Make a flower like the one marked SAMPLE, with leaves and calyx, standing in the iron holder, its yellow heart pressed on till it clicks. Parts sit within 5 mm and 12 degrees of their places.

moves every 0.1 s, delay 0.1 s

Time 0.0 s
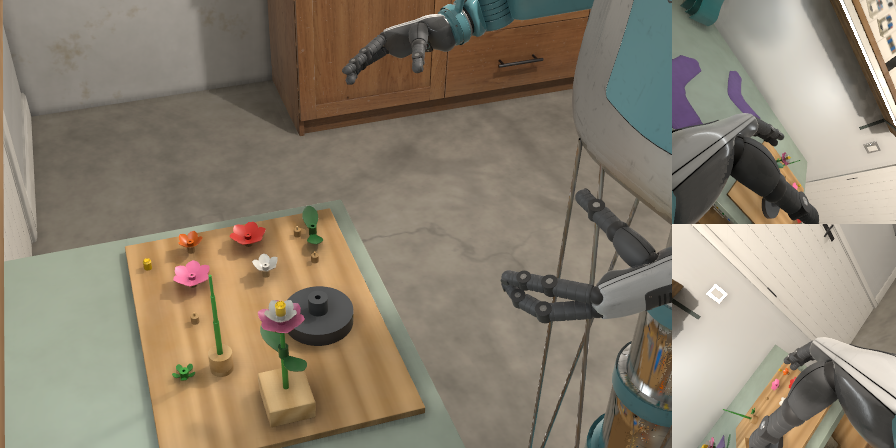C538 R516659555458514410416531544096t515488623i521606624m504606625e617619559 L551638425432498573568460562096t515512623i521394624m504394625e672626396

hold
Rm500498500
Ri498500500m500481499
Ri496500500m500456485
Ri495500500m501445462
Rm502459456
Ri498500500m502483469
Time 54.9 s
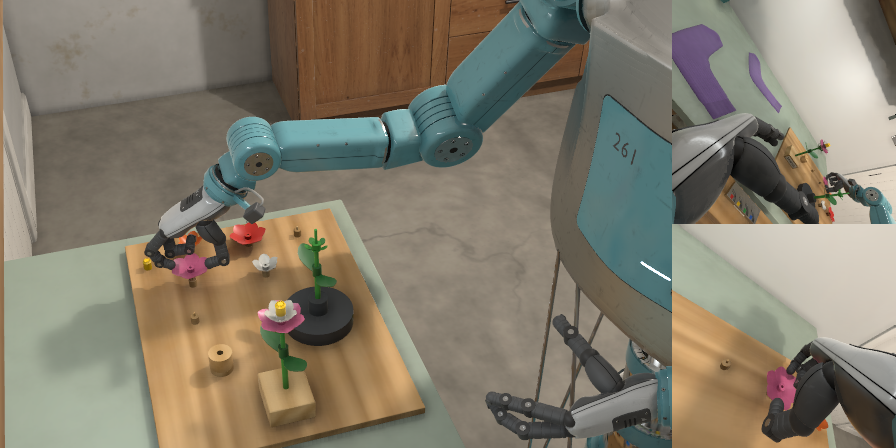C538 R444715507500600495400500496026t516519606i516576608m506543569e537670531 L552681425432498573568460562096t515512623i521394624m504394625e673668403

hold
hold
hold
R505491498500497500500
R511481496500493500500
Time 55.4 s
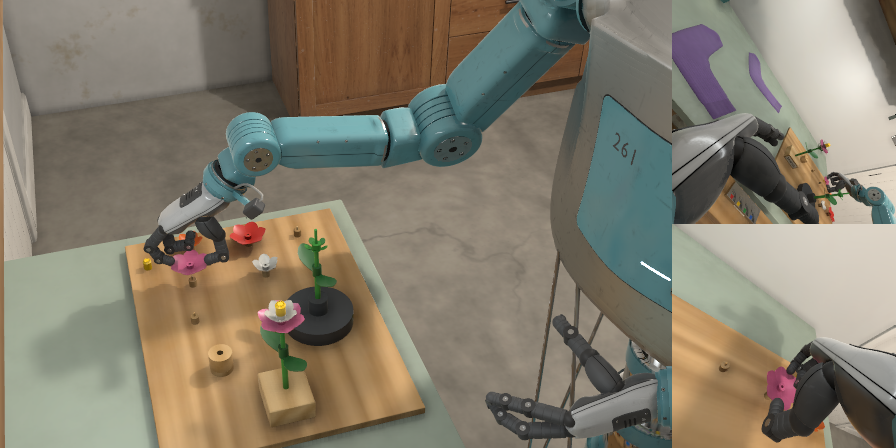C538 R444714506500600495400500495026t516519606i516576608m506543569e537670532 L552681425432498573568460562096t515512623i521394624m504394625e673668403

R521474492500488500500
R529471488499485499500
R535469485499483499500
R537469485499482500500
R539470484499481500500
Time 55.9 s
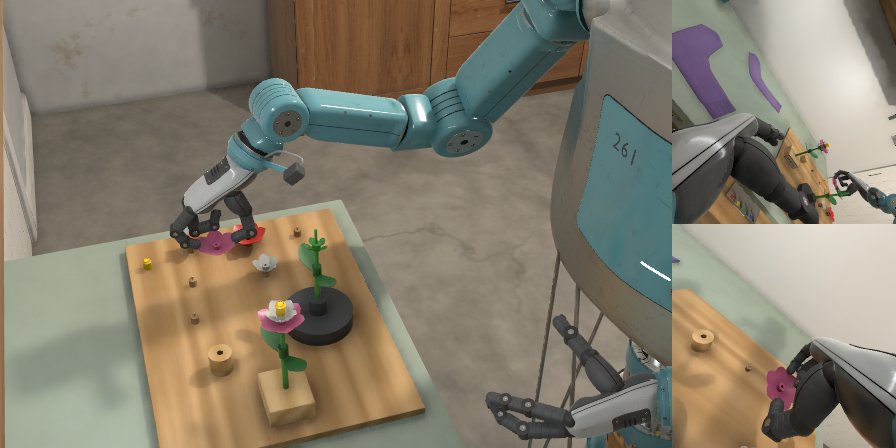C538 R457699501501600494404499472026t517519606i516576608m506543569e542671539 L552681425432498573568460562096t515512623i521394624m504394625e673668402

R539471484499481499500
R540471483499481499500
R540472483499482499500
R539474483498482499500
R537477484499483499500
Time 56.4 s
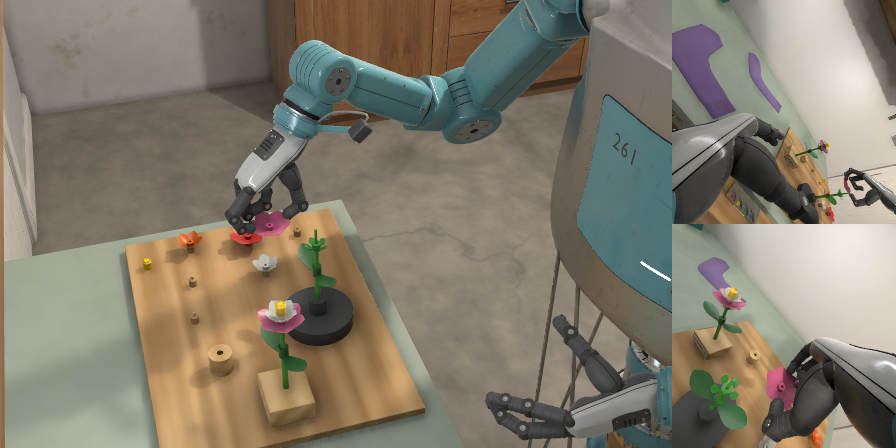C538 R477684492502600493418498443026t517519606i516576608m506543569e546671546 L552681425432498573568460562096t515512623i521394624m504394625e673668402

R533482486499485499500
R527489489499488499500e502501500
R517499493499493499500
R508506496499496499500
hold
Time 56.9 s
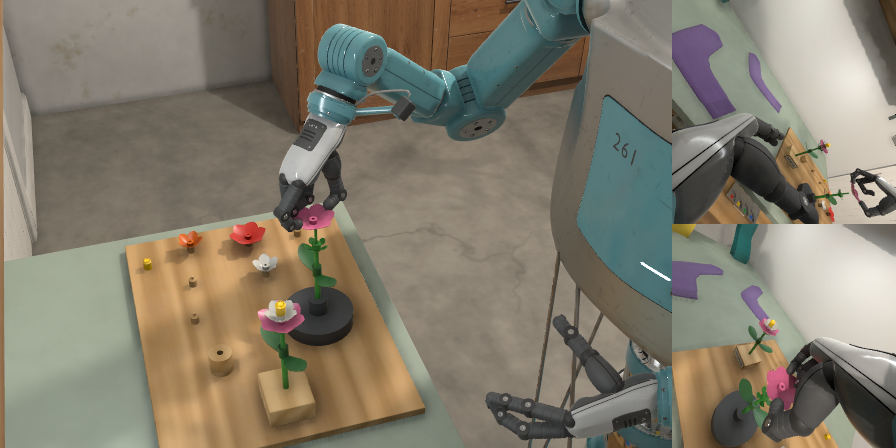C538 R491679487504600493432498427026t517519606i516576608m506543569e548671548 L552681425432498573568460562096t515512623i521394624m504394625e673668403

hold
R500501500
hold
hold
R499502501
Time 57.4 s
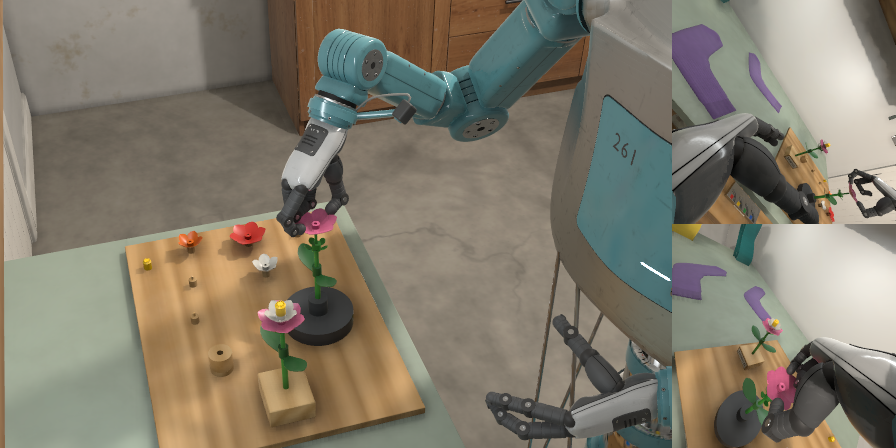C538 R491680486505600492432498426026t517519606i516576608m506543569e549671549 L552681425432498573568460562096t515512623i521394624m504394625e673668403

R499505502
hold
hold
hold
R500504499
R500507499
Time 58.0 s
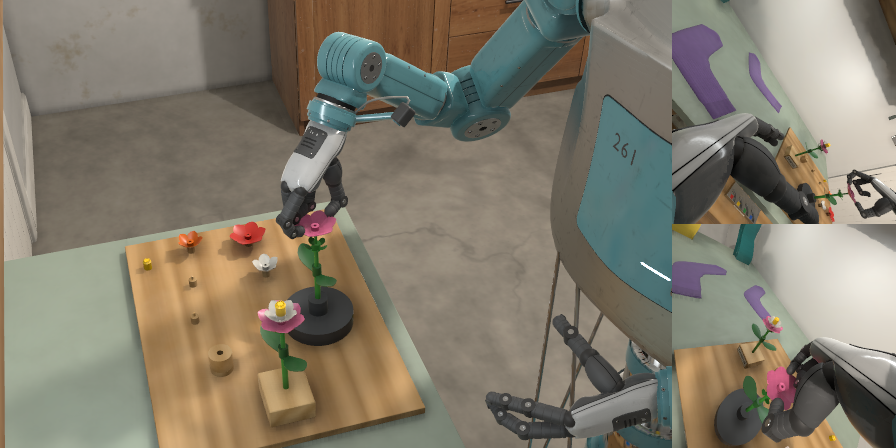C538 R491681487505600492432498426026t517519606i516576608m506543569e550671549 L552681425432498573568460562096t515512623i521394624m504394625e673668403

R501509499
R501510500
R500509500
R499507500
hold
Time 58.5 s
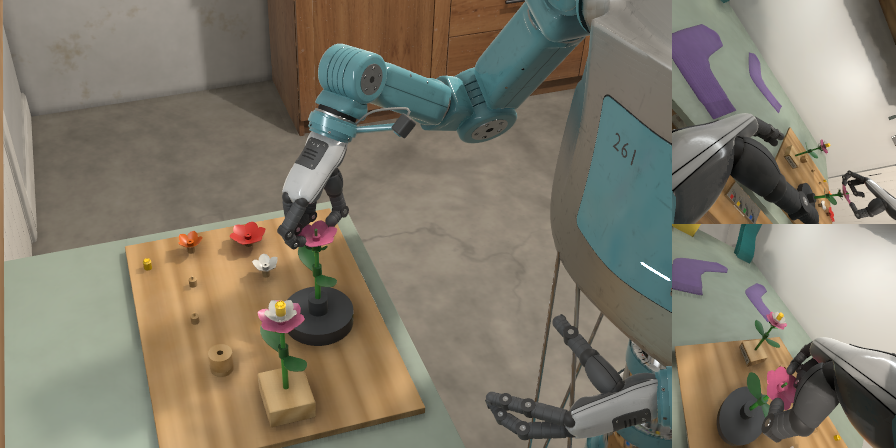C538 R491686487505600492432498426026t517519606i516576608m506543569e552672549 L552681425432498573568460562096t515512623i521394624m504394625e673668403

hold
hold
Rt500501500i500499500
Rt500500499i500499500
Rt499499500i500501500
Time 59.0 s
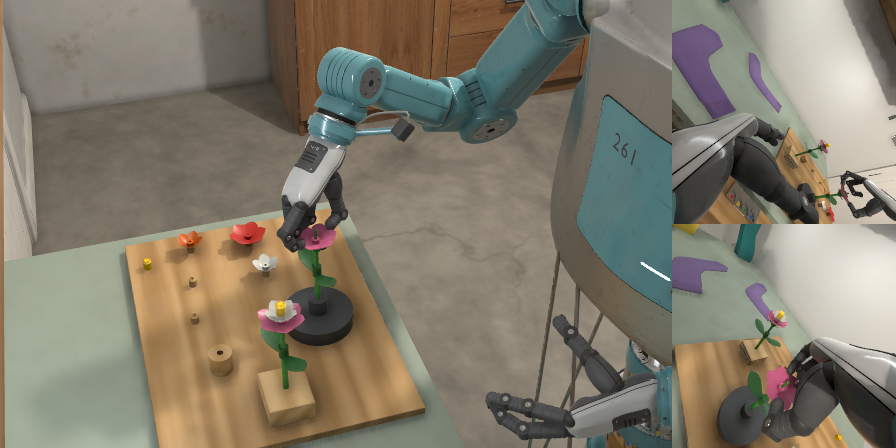C538 R491686487505600492432498426026t516519606i516576608m506543569e553672549 L552681425432498573568460562096t515512623i521394624m504394625e673668403

Rt499498501i500502500
Rt500497501i500503501
Rt500496503i499503503m500500502
Rm500500504
Rt499497502m500500504
R500495500m500500503
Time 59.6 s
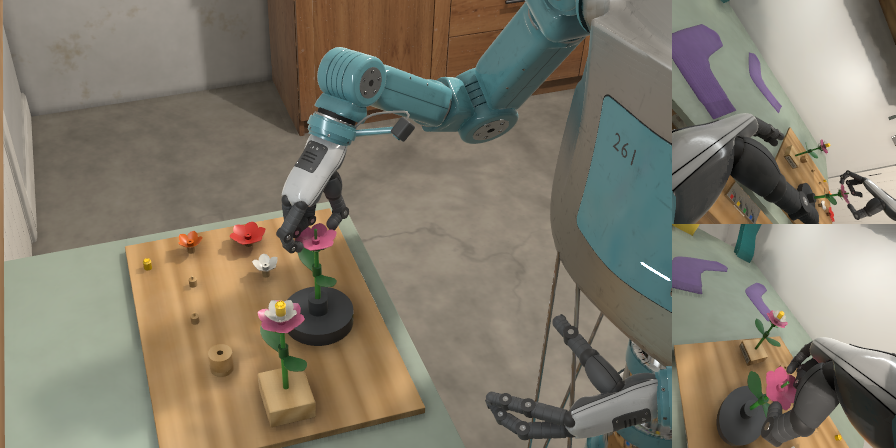C538 R491686487505600492432498426032t516515609i515580610m506543571e553672549 L552681425432498573568460562096t515512623i521394624m504394625e673668403

R500486501501500500500
R496486505502500501500
R489497513503500503500
R482512521504499505500
R478524527506499506500
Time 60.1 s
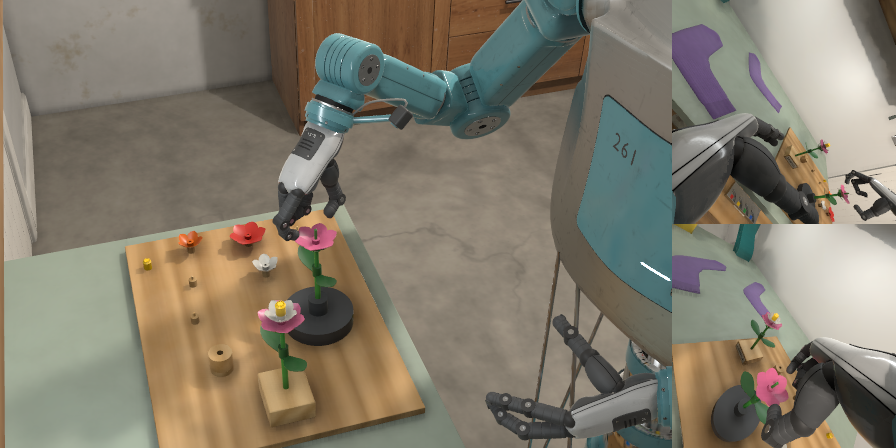C538 R489682489503600495432498426034t515513609i515580611m506543574e550670550 L552681425432498573568460562096t515512623i521394624m504394625e673668403

R475530529507499507500
R475532530508499508500
R476533529508499508500e508500506
R478533526507499507500
R481532522506500507500
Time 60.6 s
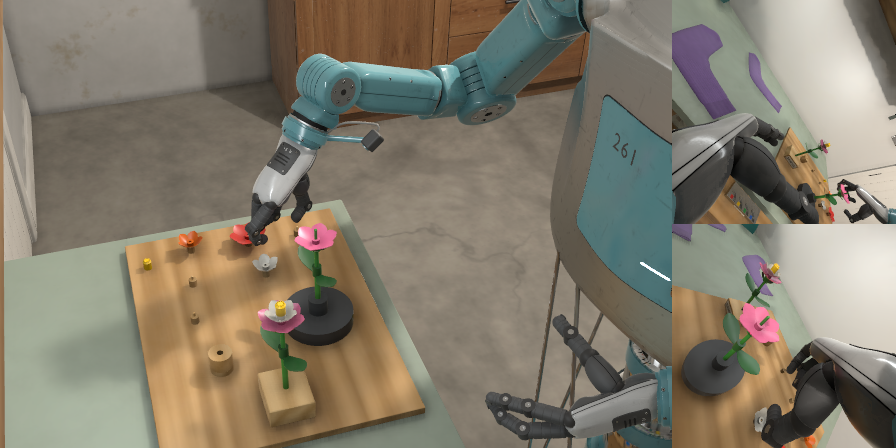C538 R477695503492600506434499425034t515513609i515580611m506543574e553669556 L552681425432498573568460562096t515512623i521394624m504394625e673668403

R485528518505500506500
R490523513504500504500
R494518507503500503500
R497512503
R500506501
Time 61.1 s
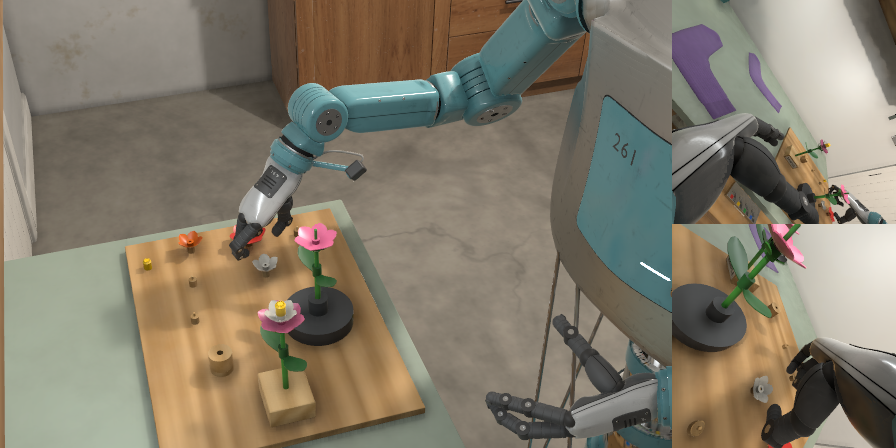C538 R469711513483597515435500424034t515513609i515580611m506543574e555669556 L552681425432498573568460562096t515512623i521394624m504394625e673668403

hold
hold
hold
R499508500t501505497i501496497
R499516500
